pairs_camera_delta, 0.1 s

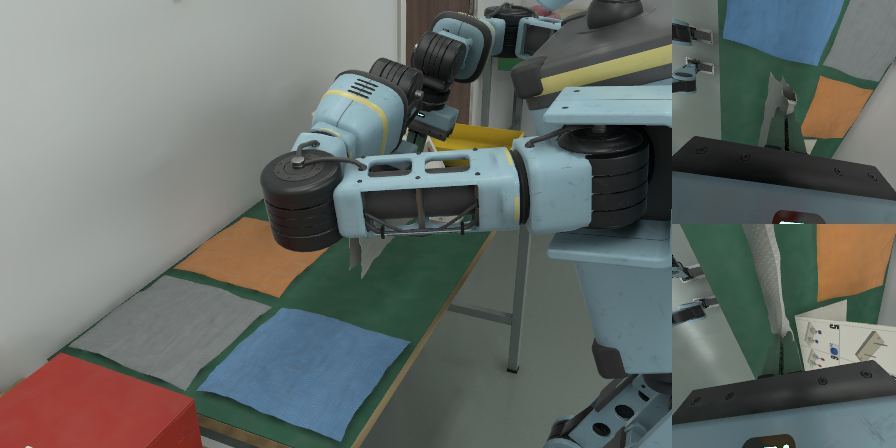R 138 -116 1323, -18 81 56, -88 -39 27, 2. L 49 -36 1177, -18 82 55, -88 -39 29, 2. Base. Camera 721, -4 -89 -46

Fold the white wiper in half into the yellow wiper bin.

R: rotation rx=+0.0 ry=+0.0 rz=-0.1 grip=+1 | L: position x=+0 y=+0 z=+0 grip=+1 | base forward=+0 left=-1 turn_left=+0.0
